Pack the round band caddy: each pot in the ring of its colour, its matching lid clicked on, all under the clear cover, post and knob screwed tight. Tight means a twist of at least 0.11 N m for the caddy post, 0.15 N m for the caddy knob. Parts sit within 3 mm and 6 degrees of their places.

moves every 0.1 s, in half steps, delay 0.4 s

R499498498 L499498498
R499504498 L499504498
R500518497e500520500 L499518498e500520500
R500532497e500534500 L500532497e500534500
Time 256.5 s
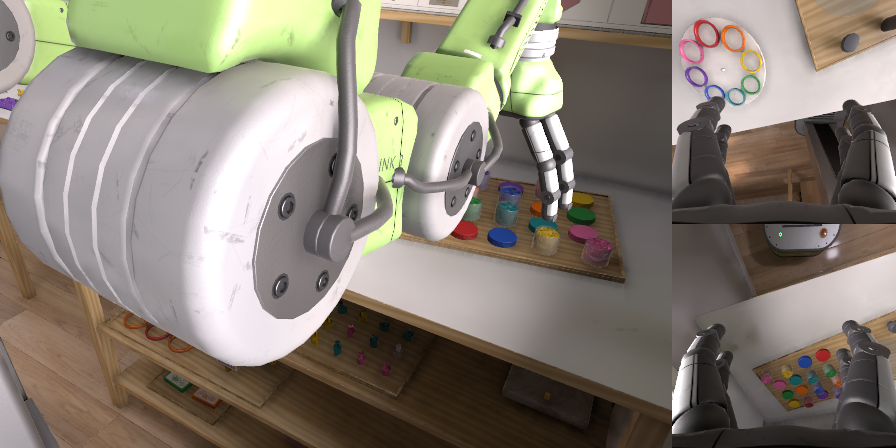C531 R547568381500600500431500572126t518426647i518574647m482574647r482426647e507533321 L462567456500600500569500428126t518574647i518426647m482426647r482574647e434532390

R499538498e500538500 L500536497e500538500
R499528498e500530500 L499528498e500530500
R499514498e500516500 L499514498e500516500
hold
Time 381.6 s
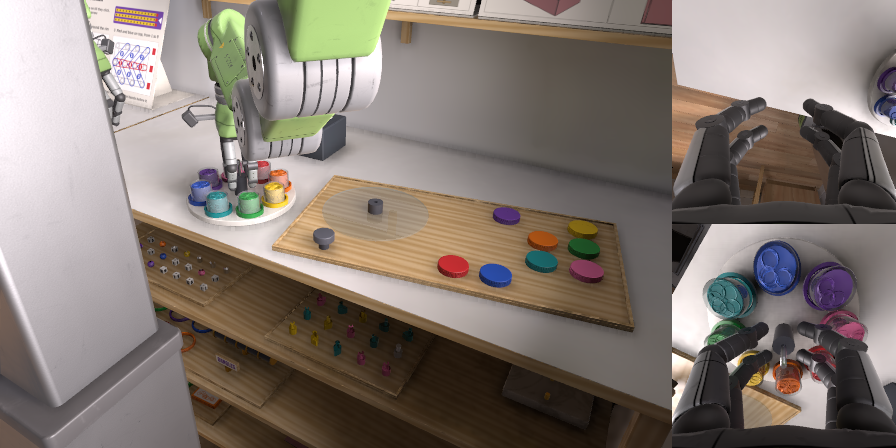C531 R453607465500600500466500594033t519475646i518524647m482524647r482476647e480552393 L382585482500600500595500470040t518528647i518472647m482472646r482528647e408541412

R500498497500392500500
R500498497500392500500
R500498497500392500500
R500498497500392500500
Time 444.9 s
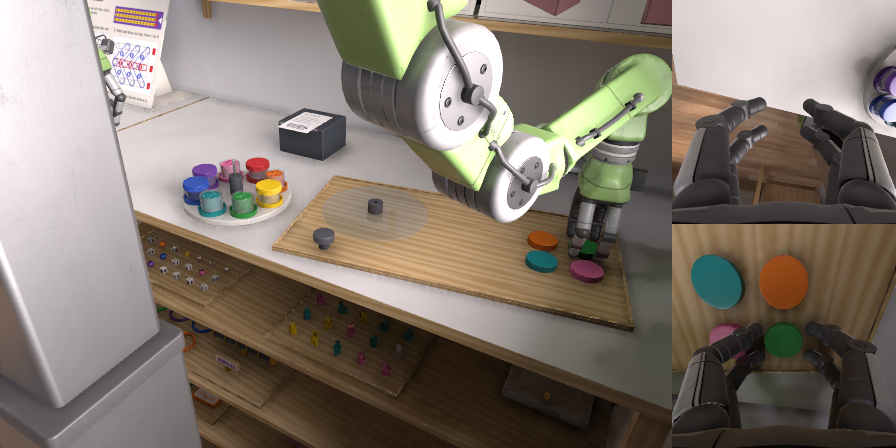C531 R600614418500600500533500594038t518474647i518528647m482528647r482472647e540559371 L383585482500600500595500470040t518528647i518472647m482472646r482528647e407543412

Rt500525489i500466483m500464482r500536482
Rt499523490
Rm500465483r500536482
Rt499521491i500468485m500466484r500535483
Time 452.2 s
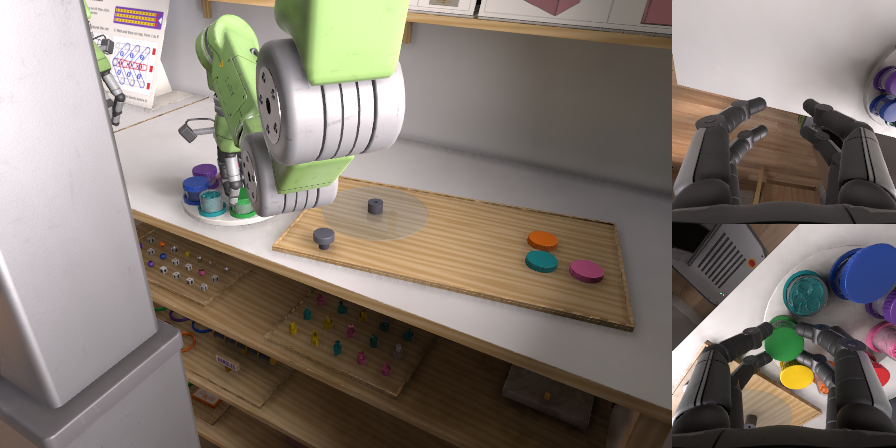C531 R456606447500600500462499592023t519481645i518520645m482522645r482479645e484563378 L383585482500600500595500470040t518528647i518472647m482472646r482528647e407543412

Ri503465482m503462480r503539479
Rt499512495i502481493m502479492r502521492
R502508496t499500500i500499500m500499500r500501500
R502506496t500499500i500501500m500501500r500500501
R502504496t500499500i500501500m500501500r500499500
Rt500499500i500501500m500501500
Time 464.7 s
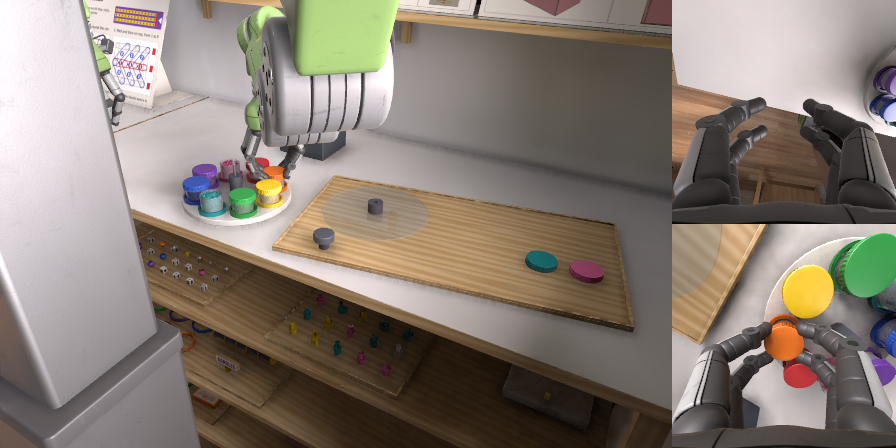C531 R469607471500600501406500467024t520481645i518521645m482521645r482480645e486549396 L382585482500600500595500470040t518528647i518472647m482472646r482528647e407543412

Rt499513495i501479492m501479492r501520492
R502508496t500499500i500499500m500499500r500501500
R502506496i500501500m500501500r500499500
R502504496t500499500i500501500m500501500
R502502496t500499500i500501500m500501500r500499500
Rt500498500i500501500m500501500r500499500
R501498494t499490501i500508501m500509501r500491501
R501496494t499484501i500514501m500515501r500485501
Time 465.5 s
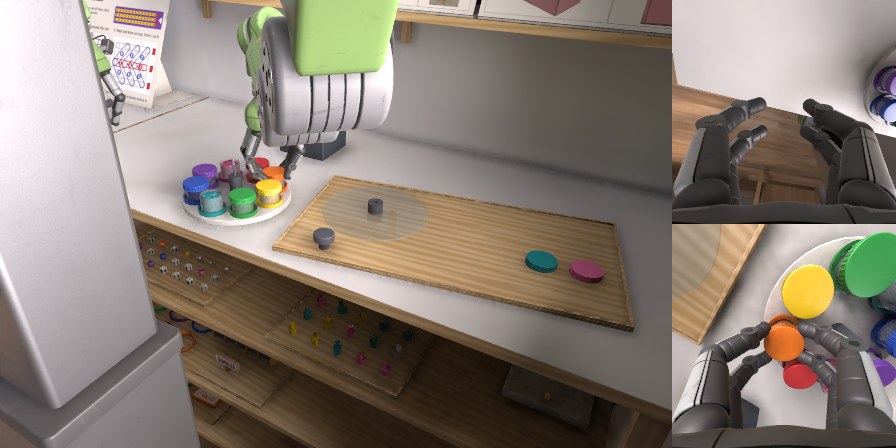C531 R468607471500600500406500467029t520478645i518524646m482523645r482477645e486549396 L382585482500600500595500470040t518528647i518472647m482472646r482528647e407543412

R500490497t499488501i500512501m500513501r500488501
R502484499t499495500i500506500m500506500r500494500
R502472499i500501500m500501500r500499500
R502458496500496500500
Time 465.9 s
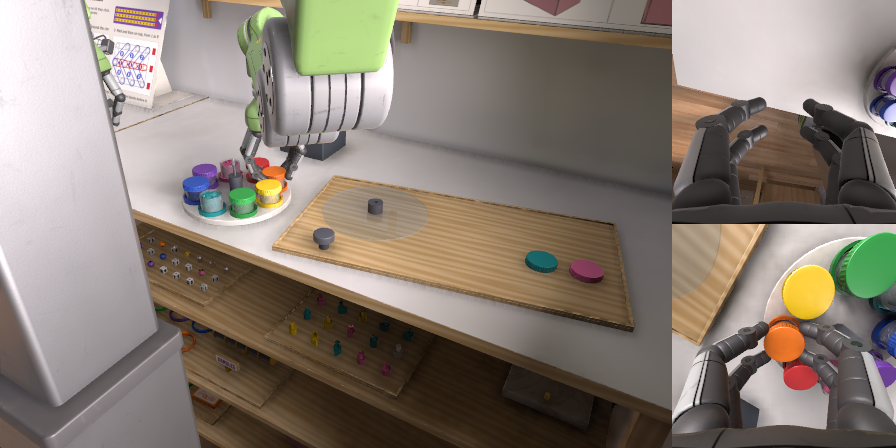C531 R469607471500600500406500466041t519472646i518528646m482528646r482472646e486549396 L382585482500600500596500470040t518528647i518472647m482472646r482528647e407543412

R519454486500494500500
R547460472500496500500
R571472458500496500500
R585486450497494500500
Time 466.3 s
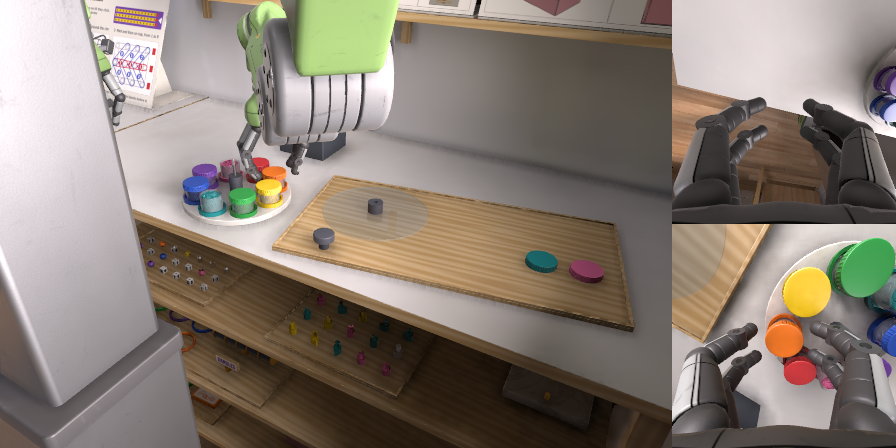C531 R469602471500600500406500466057t518464646i518537647m482537647r482464646e486548396 L382585482500600500595500470040t518528647i518472647m482472646r482528647e407543412

R591496448497494500500
R591500448499494498500
R591504448499494498500
R590506447
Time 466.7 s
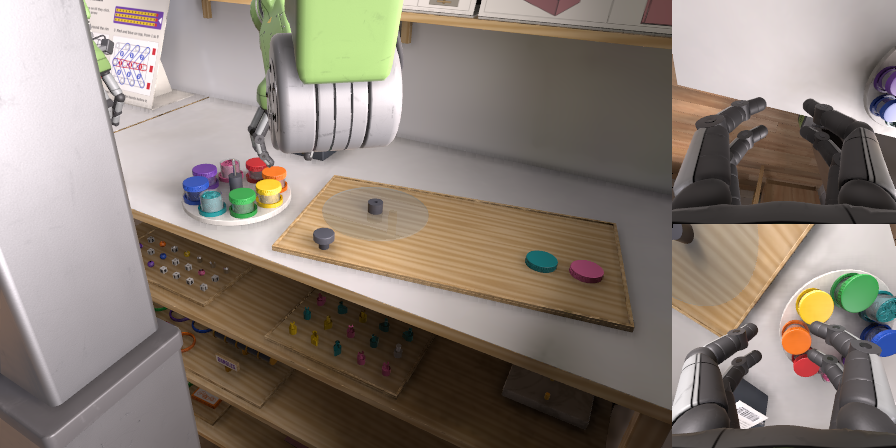C531 R480595465500600501407500462057t518464646i518537647m482537647r482464646e493550389 L382585482500600500595500470040t518528647i518472647m482472646r482528647e407543412

R592504446497496500500
R593504447497494500500
R593506447499494498500
R593506447499494498500
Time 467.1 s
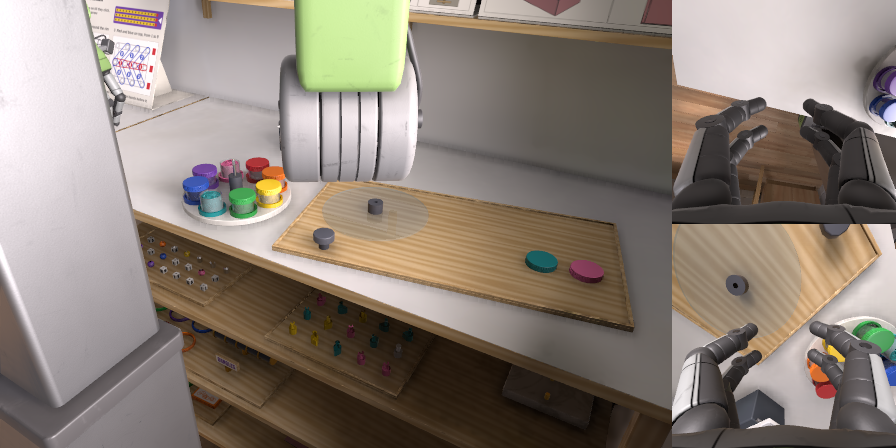C531 R500595454500600501409500458057t518464646i518537647m482537647r482464646e501554378 L382585482500600500595500470040t518528647i518472647m482472646r482528647e407543412

R593504447499494498500
R593504447499496498500
R593506447499496498500
R590506447499494498500
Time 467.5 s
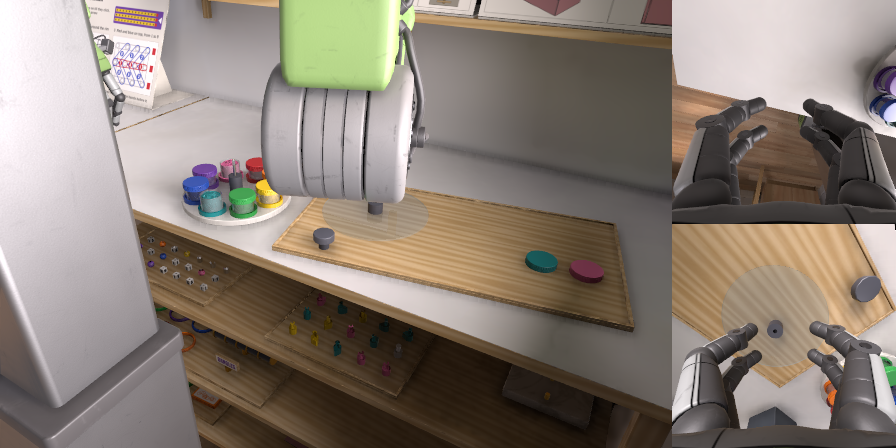C531 R520596443499600500411500455057t518464646i518537647m482537647r482464646e506555369 L382585482500600500595500470040t518528647i518472647m482472646r482528647e407543412

R590504447499494498500
R593504447499496498500e521490484
R591504448499496498500
R591506448500494497500
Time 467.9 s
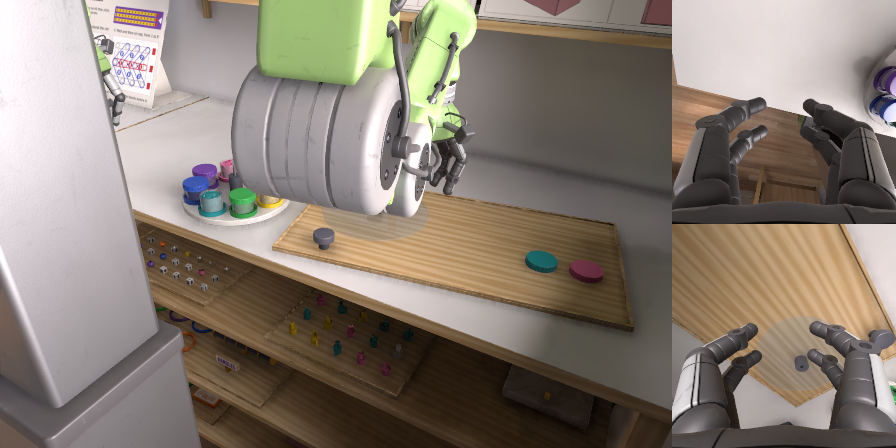C531 R540597431499600500413500451057t518464646i518537647m482537647r482464646e511554363 L382585482500600500595500470040t518528647i518472647m482472646r482528647e407543412

R587510449500494497500
R582512453499496498500
R570522460499496498500
R551530469499494498500
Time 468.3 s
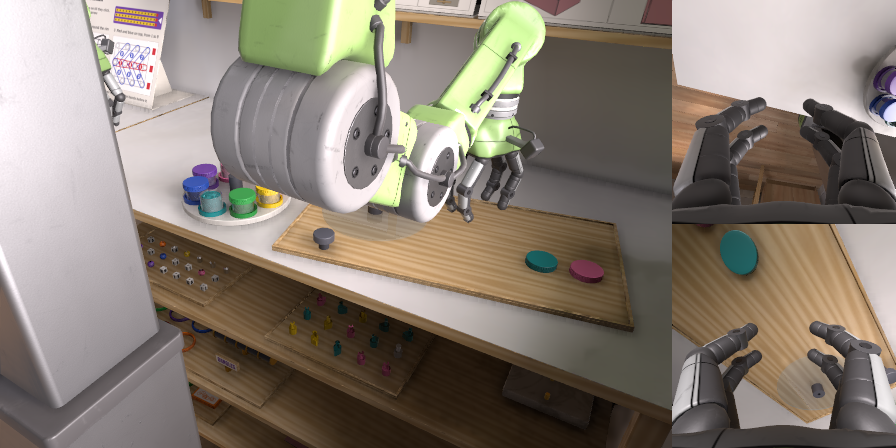C531 R560598420499600500415499448057t518464646i518537647m482537647r482464646e516553360 L382585482500600500595500470040t518528647i518472647m482472646r482528647e407543412

R533532480
R513530490
R500526497502500499500
R499518498
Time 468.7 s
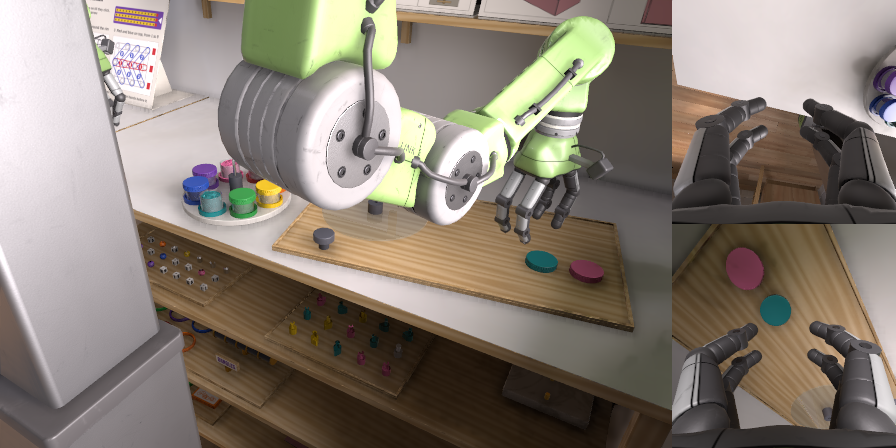C531 R577602411499600500417499445057t518464646i518537647m482537647r482464646e522553360 L383585482500600500595500470040t518528647i518472647m482472646r482528647e407543412

R499510498
hold
hold
hold
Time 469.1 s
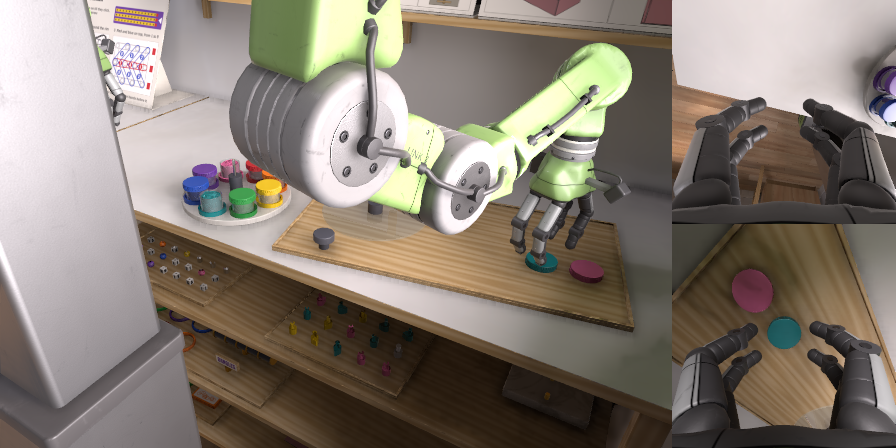C531 R580609409499600500418499443057t518464646i518537647m482537647r482464646e522556359 L383585482500600500595500470040t518528647i518472647m482472646r482528647e407543412

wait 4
R497516500t500505500i500494500m500494500r500505500
R497530500t500511500i500489500m500489500r500511500
R499522498t500511500i500488500m500488500r500512500
R500508497t500511500i500489500m500488500r500511500
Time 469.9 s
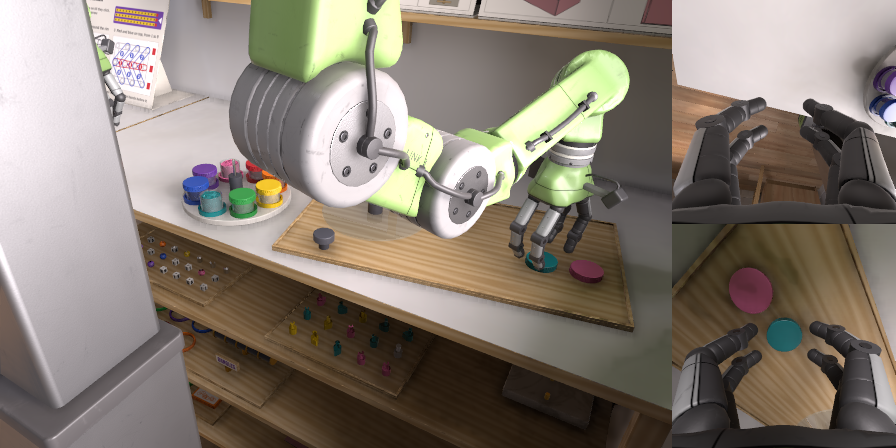C531 R580609409500600500418500443057t518464646i518537647m482537647r482464646e522556359 L383585482500600500595500470040t518528647i518472647m482472646r482528647e407543412

Rt500507498i500489497m500489497r500510497
Rt500517494i500474490m500475490r500524491
Rt500526488i500462481m500462481r500536482
Rt500528487i500461479m500461479r500538480
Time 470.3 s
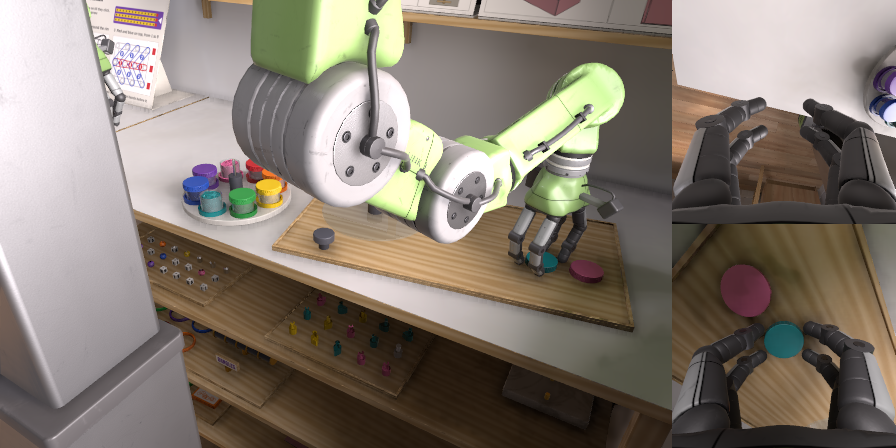C531 R580614409500600500418500443037t518474646i518527647m482526647r482474646e522557359 L383585482500600500595500470040t518528647i518472647m482472646r482528647e407543412

Ri500462480m500463480
Ri500463481m500464481r500536481
R499498498t499524489i500465482m500466483r500535483
R499490498r500534483
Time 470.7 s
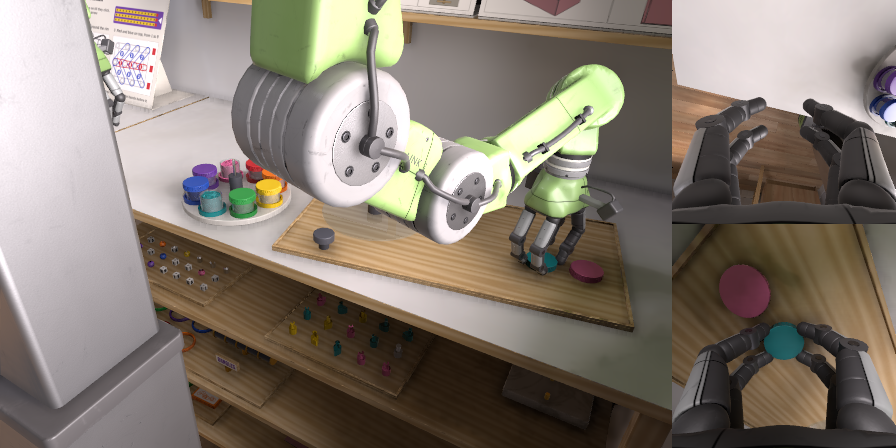C531 R580614409500600500418500443026t519479645i518521645m482520645r482479645e521558359 L383585482500600500595500470040t518528647i518472647m482472646r482528647e407543412

R499480498i500466483m500467483
R497466500500496500500t498523490m500467484r500533484
R493452500500492500500i500467484
R476438505500490500500m501468484
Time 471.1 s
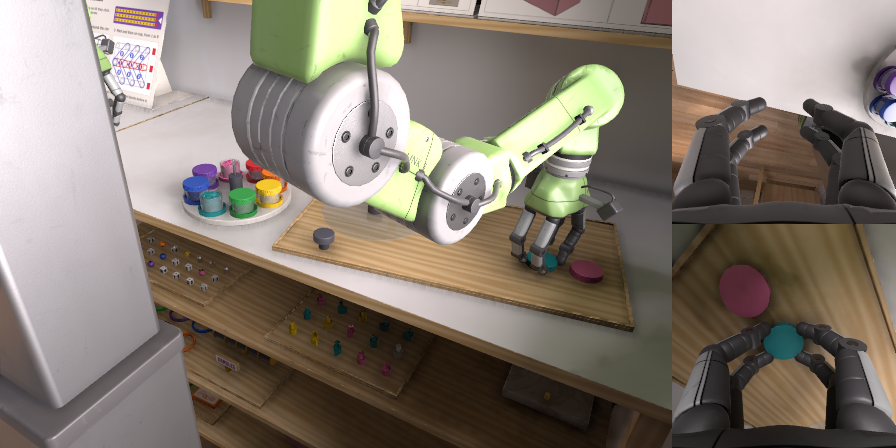C531 R579613409500600500417500443025t520479645i518521645m482520645r482479645e521557359 L383585482500600500595500470040t518528647i518472647m482472646r482528647e407543412

R459432509500490500500i501467484m501468484
R435436517498490501500i501467484m501468484r501532484
R413448524498490501500
R399468526498490501500
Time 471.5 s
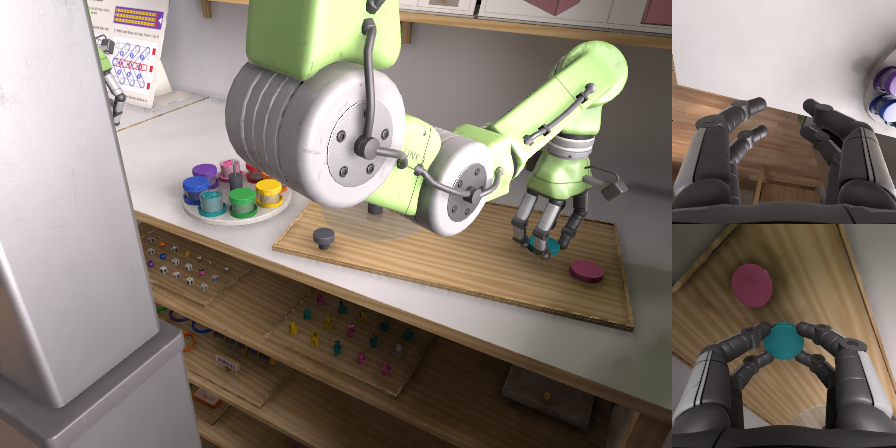C531 R577603410500600500420500439026t520479645i518521645m482520645r482479645e520554359 L383585482500600500595500470040t518528647i518472647m482472646r482528647e407543412

R393484528500490503500
R392494529500490503500
R392498529500490503500
R392502529500490503500
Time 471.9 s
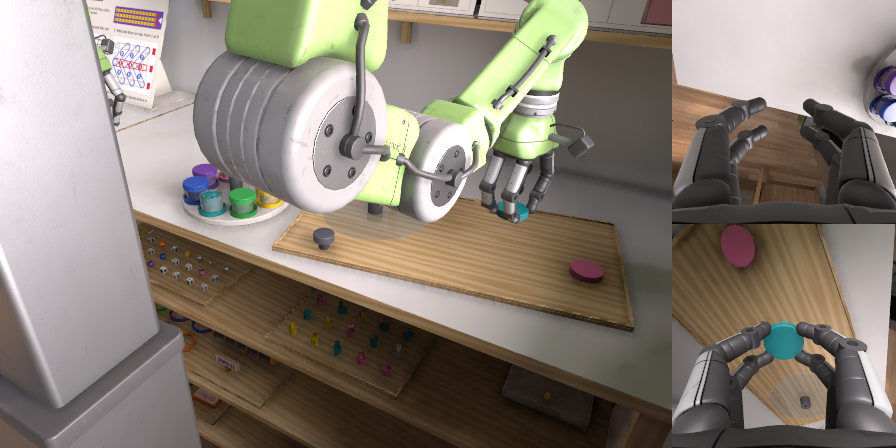C531 R560592415501600500425501434026t520479645i518521645m482520645r482479645e513550357 L383585482500600500595500470040t518528647i518472647m482472646r482528647e407543412

R393502528501490502500i501467484m501468484r501532484
R391500528501490502500i501467484m501468484r501532484
R391500528500490503500i501467484m501468484r501532484
R392500529500490503500i501467484m501468484r501532484
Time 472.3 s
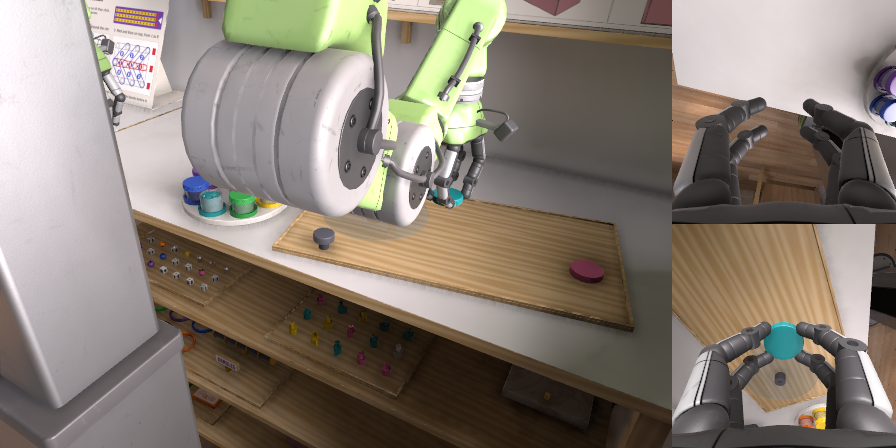C531 R536591422501600500430500428026t520479645i518521645m482520645r482479645e506551354 L383585482500600500595500470040t518528647i518472647m482472646r482528647e407543412

R392500529501490502500i501467484m501468484r501532484
R392500529501492502500i502467484m502468484r502532484
R392498529501492502500i502467484m502468484r502532484
R391500528500490503500i502467484m502468484r502532484
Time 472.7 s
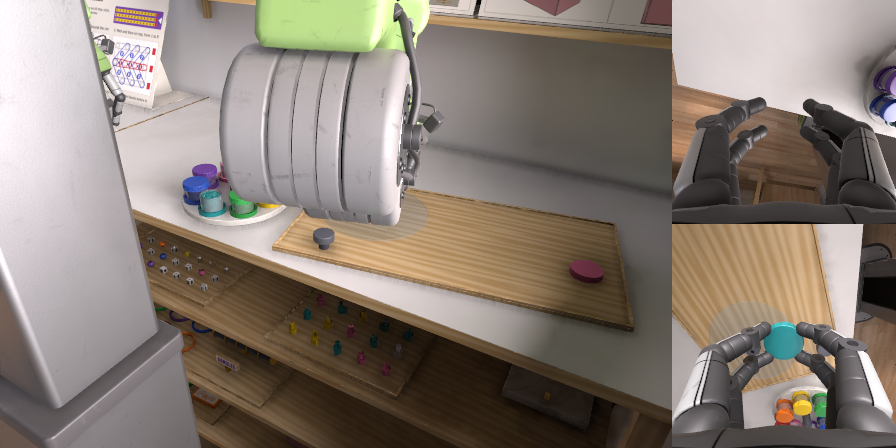C531 R512591429501600500436500423026t520479645i518521645m482520645r482479645e502552356 L382585482500600500595500470040t518528647i518472647m482472646r482528647e407543412

R392500527500490503500i502467484m502468484r502532484
R393498528501490502500i502467484m502468484r502532484
R392498529502490503500i502467484m502468484r502532484
R392500529502490503500i502467484m502468484r502532484
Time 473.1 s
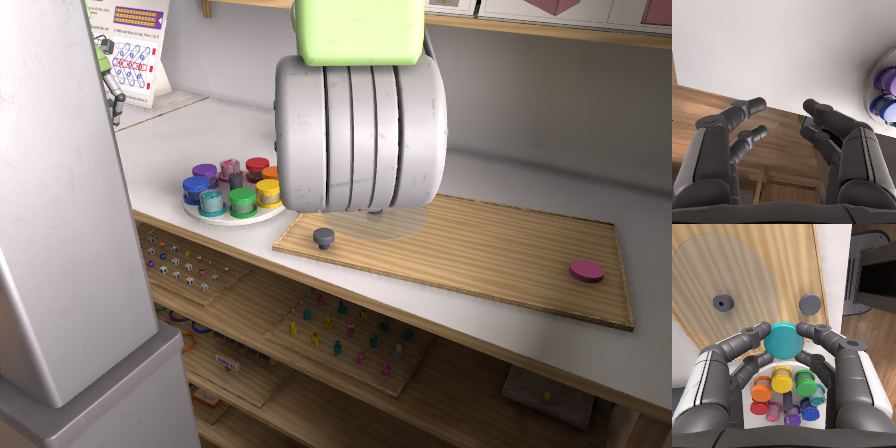C531 R488591435501600499442500419026t520479645i518521645m482520645r482479645e497553363 L382585482500600500595500470040t518528647i518472647m482472646r482528647e407543412

R393502528501490502500i502467484m502468484r502532484
R401506525501490502500i502467484m502468484r502532484
R411512522502490503500i502467484m502468484r502532484
R430522518502490503500i502467484m502468484r502532484
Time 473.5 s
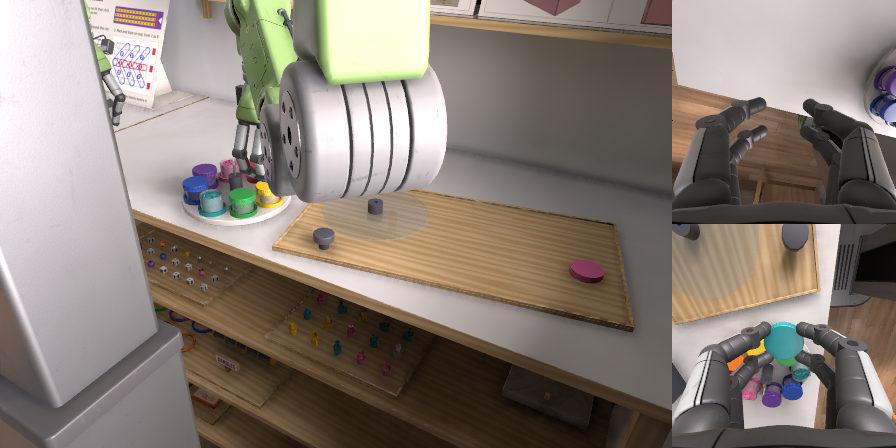C531 R465592442501600499448500414026t520479645i518521645m482520645r482479645e488552373 L382585482500600500595500470040t518528647i518472647m482472646r482528647e407543412

R451528512501492502500i502467484m502468484r502532484
R474530505i502467484m502468484r502532484
R492530499502498503500i502467484m502468484r502532484
R500522497t498523489i503467484m503468484r503532484
